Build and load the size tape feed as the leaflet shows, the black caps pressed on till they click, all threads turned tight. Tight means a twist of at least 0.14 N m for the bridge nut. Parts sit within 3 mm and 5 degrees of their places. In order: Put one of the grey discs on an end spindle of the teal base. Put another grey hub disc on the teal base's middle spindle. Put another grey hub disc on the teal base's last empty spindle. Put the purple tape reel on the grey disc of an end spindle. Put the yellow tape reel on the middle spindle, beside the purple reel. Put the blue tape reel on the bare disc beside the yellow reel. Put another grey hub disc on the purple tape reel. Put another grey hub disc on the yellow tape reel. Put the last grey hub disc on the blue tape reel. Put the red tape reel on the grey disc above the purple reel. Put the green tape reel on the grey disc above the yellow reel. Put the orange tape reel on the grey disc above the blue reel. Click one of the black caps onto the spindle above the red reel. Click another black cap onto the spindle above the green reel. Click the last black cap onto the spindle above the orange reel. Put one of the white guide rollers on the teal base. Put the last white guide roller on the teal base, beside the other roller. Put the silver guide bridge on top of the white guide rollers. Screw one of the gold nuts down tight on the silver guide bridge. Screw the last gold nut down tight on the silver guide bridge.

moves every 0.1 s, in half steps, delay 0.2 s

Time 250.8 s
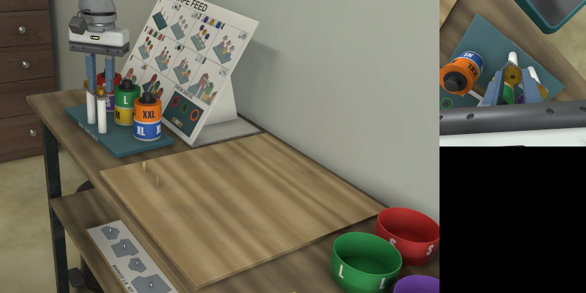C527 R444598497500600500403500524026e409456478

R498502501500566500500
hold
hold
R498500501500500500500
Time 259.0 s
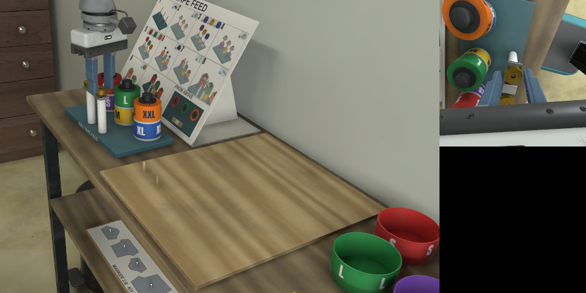C527 R444598497500600500442500419032e409456478

R500498500501392502500
R500498500501392502500
R500500500502392499500
R498500499502392499500
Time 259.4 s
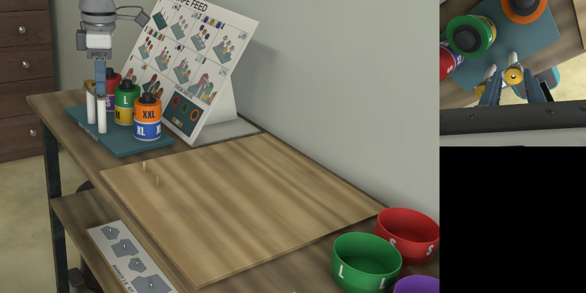C527 R444598497500600500529500404032e409456478

R499500498500392500500
R500500500500392500500
R501500502501392502500
R500500500501392502500
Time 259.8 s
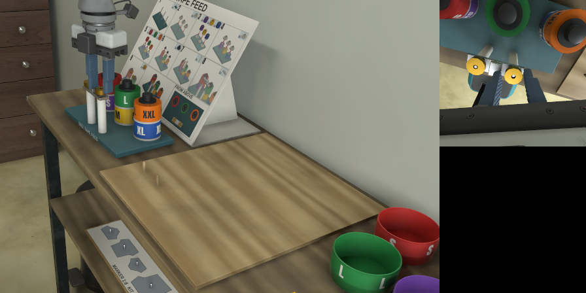C527 R444598497500600500589500455032e409456478

R499500498500392500500
R499498498502392499500
R500498500502392499500
R500500500500392500500
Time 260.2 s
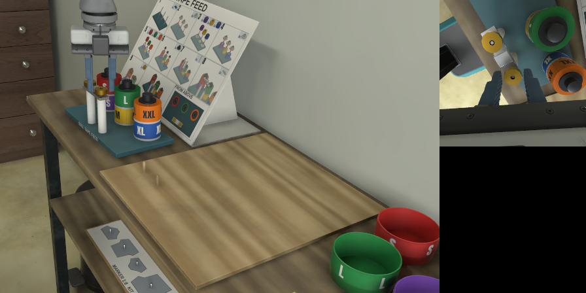C527 R444598497500600500594500534032e409456478

R500500500500392500500
R500500500500392500500
R500500500500392500500
R500500500501406502491
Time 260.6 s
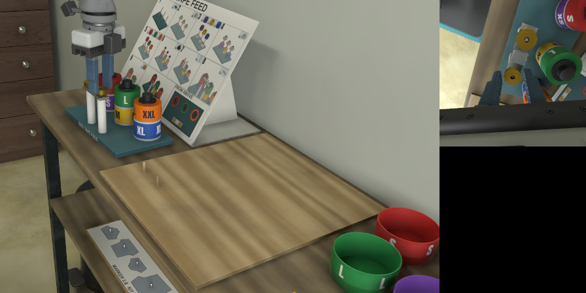C527 R444598497500600500539500592032e409456478

R500500500501484502500
R500500500500566500500
R499500502499604498500
R499500502499612498500
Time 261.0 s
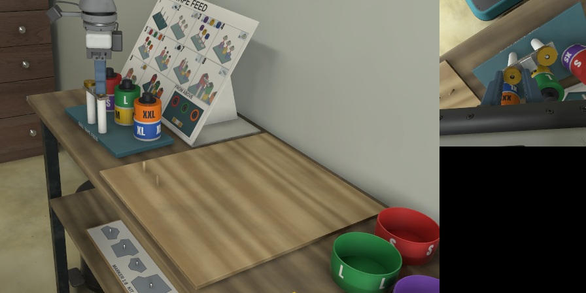C527 R444598497500600499482500598027e409456478

R500500500500612500500
R500500500500612500500
R500500500500612500500
R498498501500612500500
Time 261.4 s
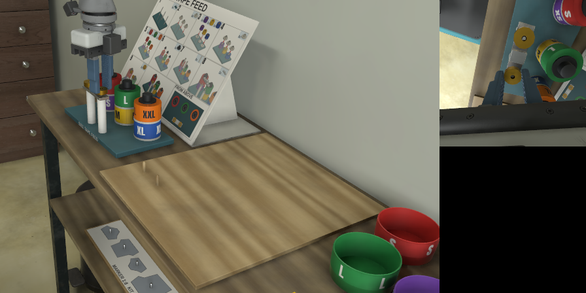C527 R444598497500600500562500578025e409456478

R498498501498612501500
R498498501498612501500
R498498501499610498500
R498498501499610498500
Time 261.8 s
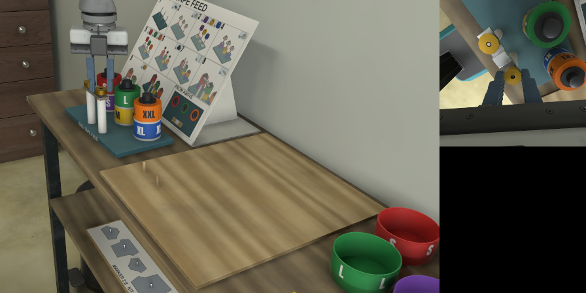C527 R444598497500600500600500505025e409456478

R498498501500610500500
R498498501500612500500
R498498501500612500500
R498498501500610500500
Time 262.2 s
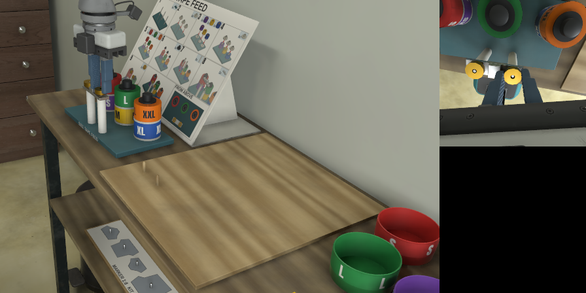C527 R444598497500600500578500438025e409456478

R498498501500610500500
R498498501500610500500
R499498502501610502500
R499498502501612502500
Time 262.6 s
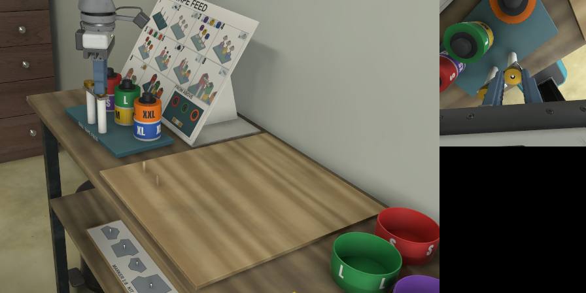C527 R445598497501600500506500400025e409456478

R499498502500612500500
R499498502499610498500
R500498500500610500500
R500498500500612500500
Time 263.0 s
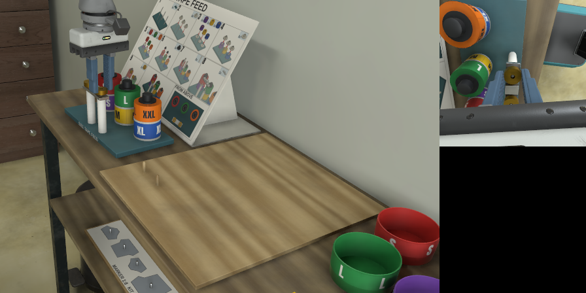C527 R444598497500600500430500429025e409456478

R500498500500612500500
R500498500500610500500
R498498501500610500500
R498498501498604501500
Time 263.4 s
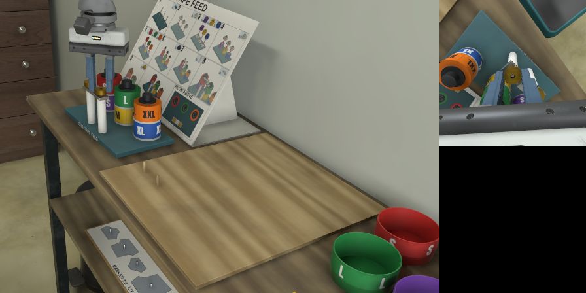C527 R444598497500600500401500515025e409456478

R498498501498564501500
R498498501500522500500
hold
R498498501500500500500
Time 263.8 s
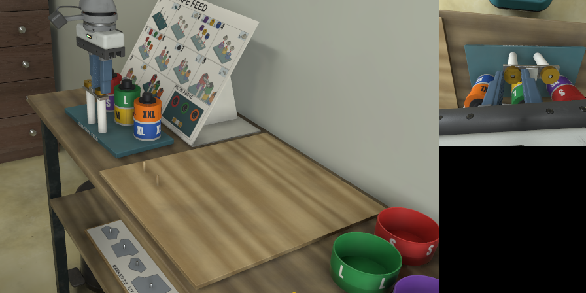C527 R444598497500600500433500574025e409456478

hold
hold
R498498501500482500507
R498498501500462500500
R498498501500432500500
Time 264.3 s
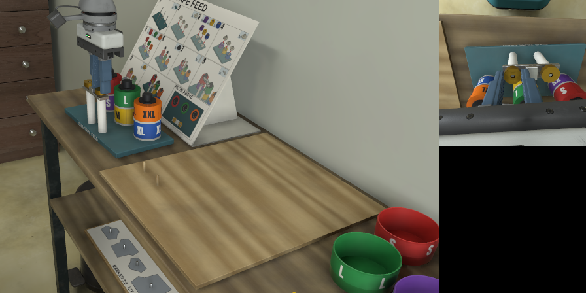C527 R444598497500600500435500576025e409456478

R498498501500404500500
R500500500501392502500
R502500499501392502500
R500500500502392501500
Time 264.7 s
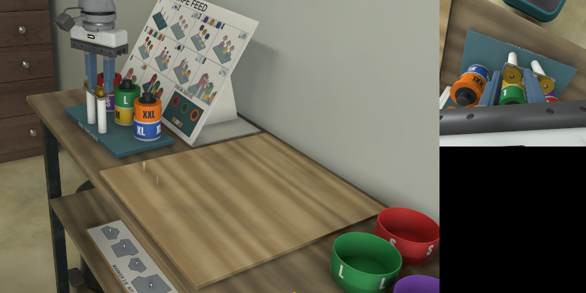C527 R444598497500600500407501537032e408456478

R500500500502392499500
R500500500500392500500
R500500500500392500500
R500500500501392502500
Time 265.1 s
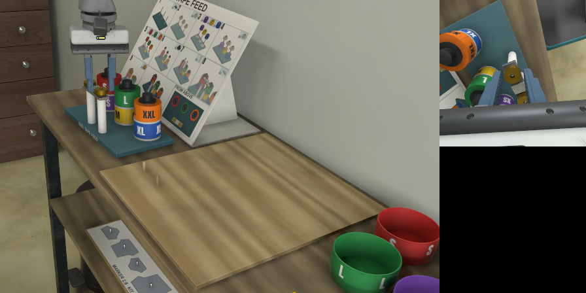C527 R444598497500600500406500467032e409456478

R500500500501392502500
R500500500501392502500
R500500500502392499500
R500498500502392499500
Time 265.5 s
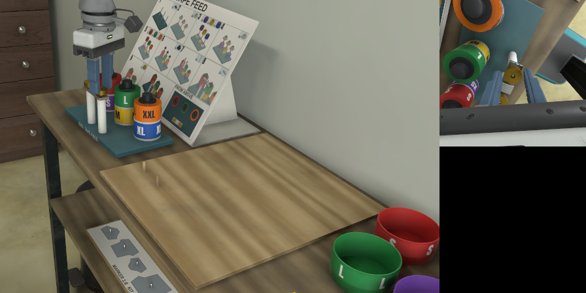C527 R444598497500600500469500405032e409456478

R500498500500392500500
R500500500500392500500
R500500500501392502500
R499500498501392502500
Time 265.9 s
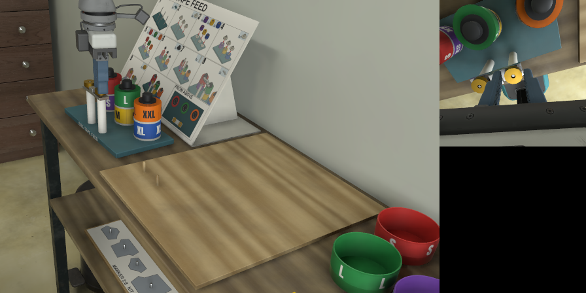C527 R444598497500600500539500408032e409456478

R500500500500392500500
R500500500500392500500
R500500500502392499500
R500500500502392499500
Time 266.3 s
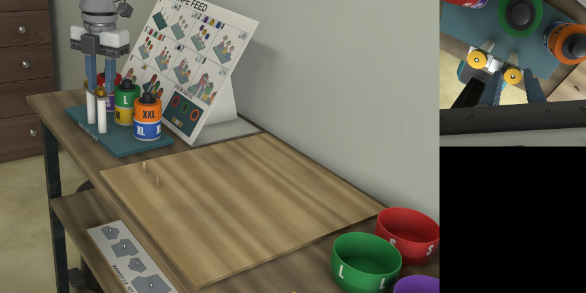C527 R444598497500600500597500475032e409456478

R500498500500392500500
R500498500500392500500
R500500500501392502500
R499500498501392502500
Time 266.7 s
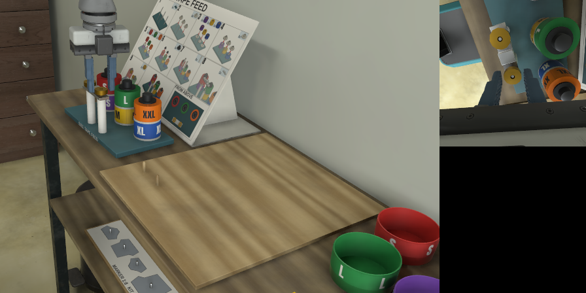C527 R444598497500600500585500553032e409456478

R500500500502392499500
R498500501502392499500
R500500500500408500491
R500500500500484500500
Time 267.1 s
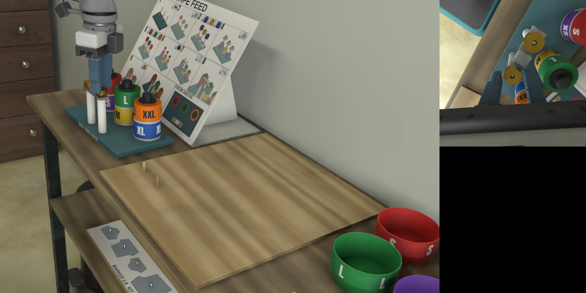C527 R444598497500600500520500598032e409456478

R500500500500566500500
R498500501500604500500
R498500501500612500500
R498500501500614500500
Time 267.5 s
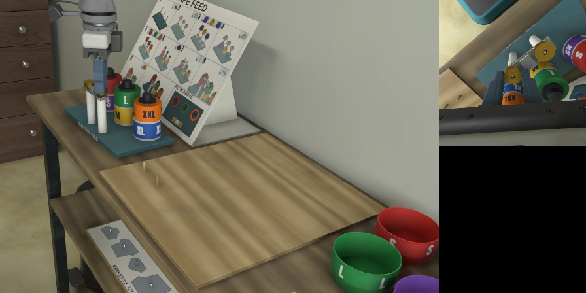C527 R444598497500600500505500600025e409456478

R498500501498614501500
R498500501498614501500
R498500501500612500500
R498500501500612500500
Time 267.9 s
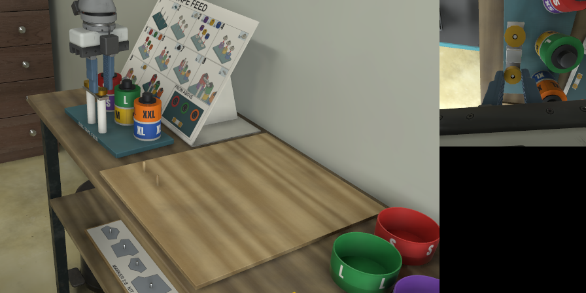C527 R444598497500600500577500564025e409456478

R498498501498612501500
R498498501498612501500
R498498501500612500500
R498498501500612500500
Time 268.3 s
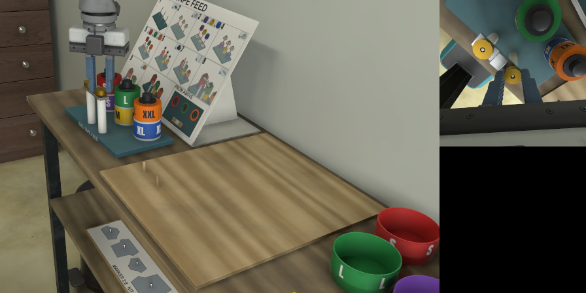C527 R444598497500600500599500485025e409456478

R498498501500612500500
R498498501500612500500
R498498501500612500500
R498498501498612501500
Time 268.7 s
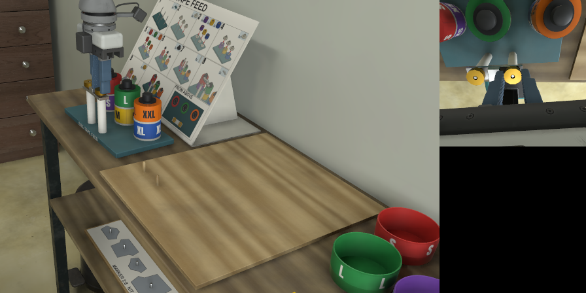C527 R444598497500600500555500417025e409456478

R498498501498612501500
R499498502500612500500
R499498502500612500500
R499498502500612500500
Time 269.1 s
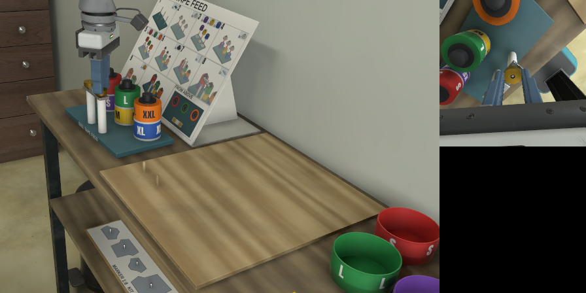C527 R444598497500600500475500403025e409456478

R499498502500612500500
R500498500499612498500
R500498500499612498500
R500498500500610500500
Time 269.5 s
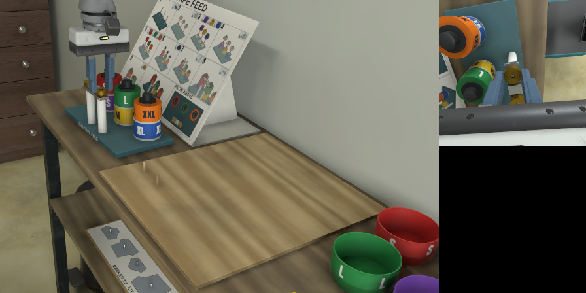C527 R444598497500600500417500444025e409456478

R500498500500610500500
R498498501500610500500
R498498501500604500500
R498498501500566500500
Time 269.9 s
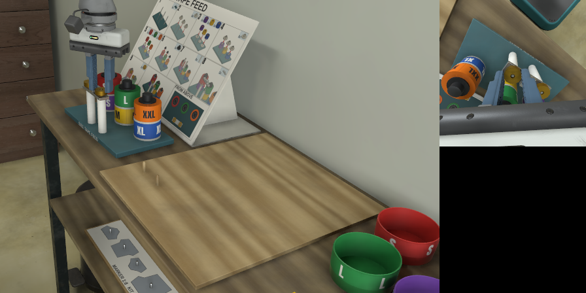C527 R444598497500600500406500534025e409456478

hold
hold
hold
R498498501500484500507
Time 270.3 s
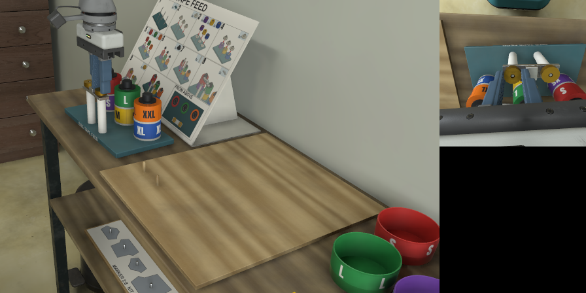C527 R445598497500600500434500575025e409456478

R498498501500462500500
R498498501500430500500
R498498501500404500500
R500500500501394502500
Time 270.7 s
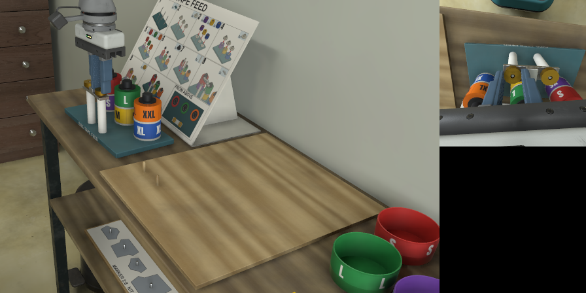C527 R444598497500600500425500566026e409456478

R500500500501392502500
R500500500500392500500
R500500500502392499500
R500500500502392501500
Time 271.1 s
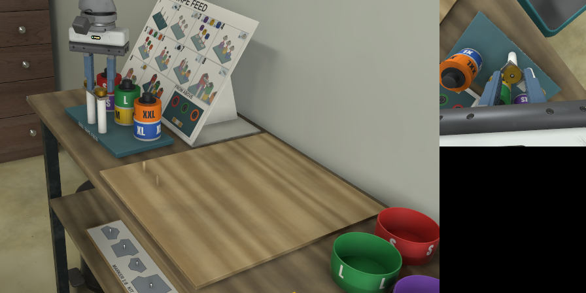C527 R444598497500600500400500497032e409456478

R500500500501392502500
R500500500500392500500
R500500500500392500500
R500500500500392500500
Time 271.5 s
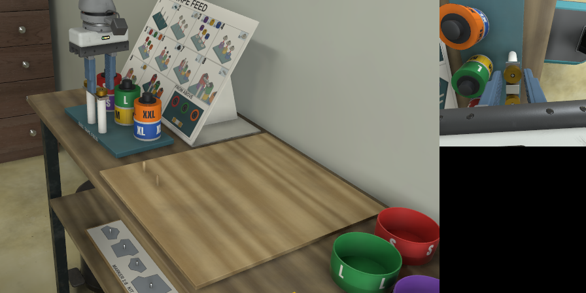C527 R444598497500600501427500432032e409456478

R500500500500392500500
R500500500501392502500
R500498500501392502500
R500498500502392499500
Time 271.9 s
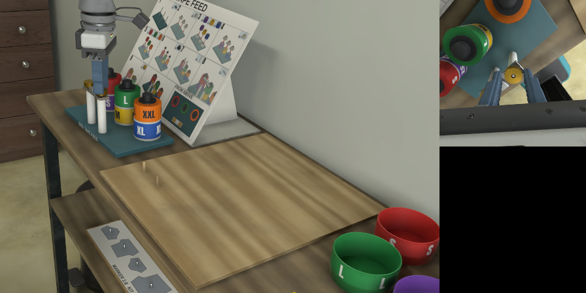C527 R444598497500600500499500400032e409456478

R500500500502392499500
R499500498500392500500
R500500500500392500500
R500500500501392502500
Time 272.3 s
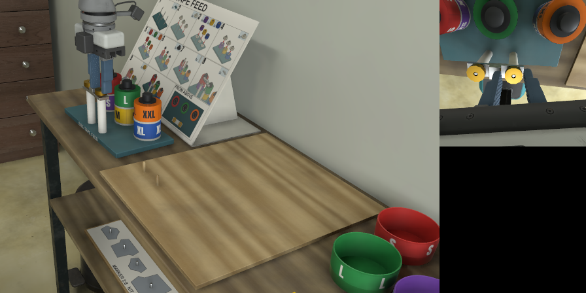C527 R444598497500600500572500431032e409456478

R500500500501392502500
R500500500500392500500
R500500500502392499500
R500498500502392499500
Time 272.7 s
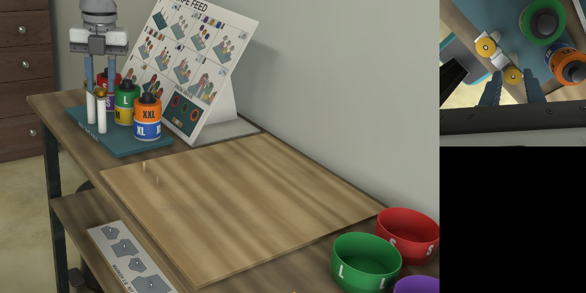C527 R444598497499600500599501515032e409456478

R499498498500392500500
R500500500500392500500
R500500500500392500500
R500500500500392500500
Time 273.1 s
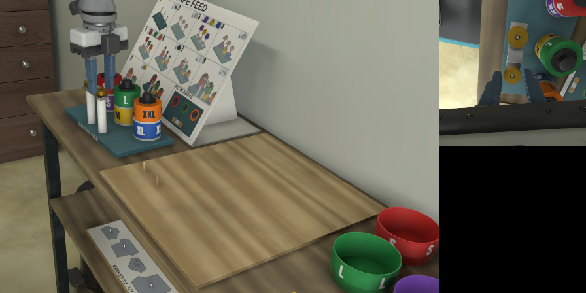C527 R444598497500600500557500582032e409456478

R500500500501408502491
R500500500501484502500
R500500500500566500500
R500500500499604498500
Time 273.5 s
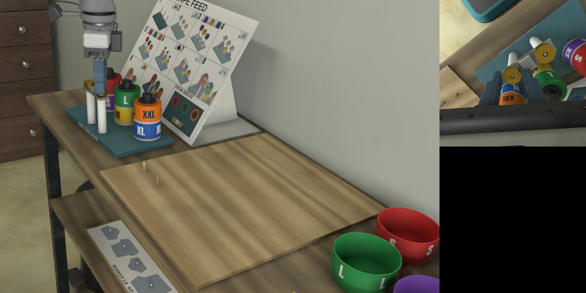C527 R444598497500600499484501599032e409456478

R498498501499610498500
R498498501500610500500
R499498502500612500500
R499498502500612500500
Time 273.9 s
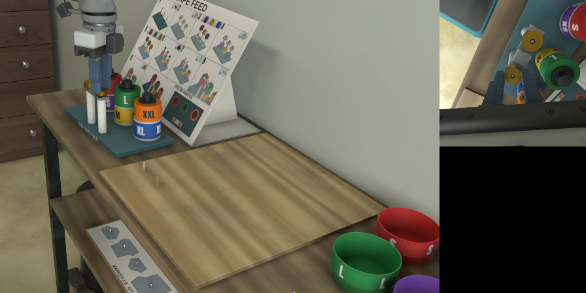C527 R444598497500600500545500589025e409456478

R499498502500610500500
R500500500500610500500
R500500500500610500500
R498500501498610501500
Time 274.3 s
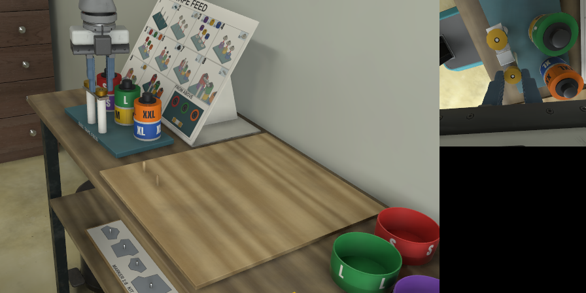C527 R444598497500600500596500527025e409456478

R498500501498612501500
R498498501500612500500
R498498501499610498500
R498498501500610500500
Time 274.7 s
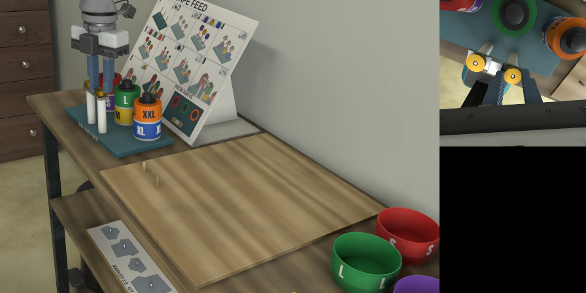C527 R444598497500600500585500447025e409456478

R498498501500610500500
R498498501500610500500
R498498501500606500500
R498498501500580500500
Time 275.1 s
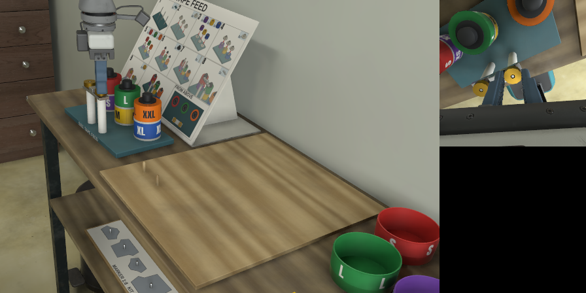C527 R445598497500600500518500402025e409456478

R501500502500550500503
R501504502500524500500
R501506502
R501510502
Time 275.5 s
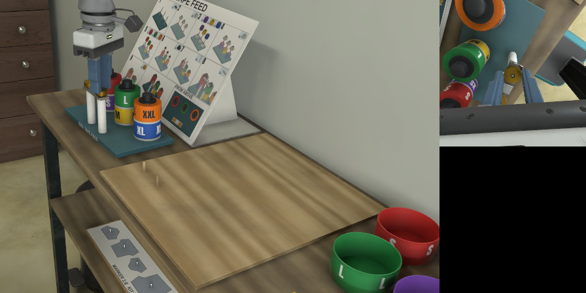C527 R444598497500600500459500409027e409456478

R500508500
hold
hold
R500500500500500500483
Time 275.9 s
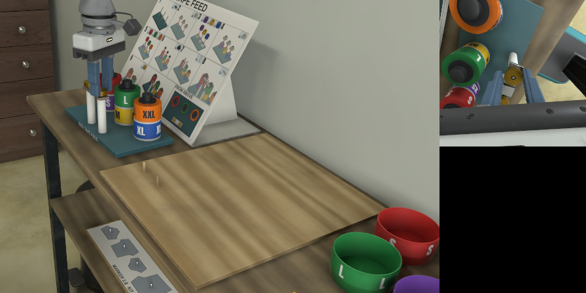C527 R444600497500600500456500410029e410457479

hold
hold
hold
R500500500500506500500
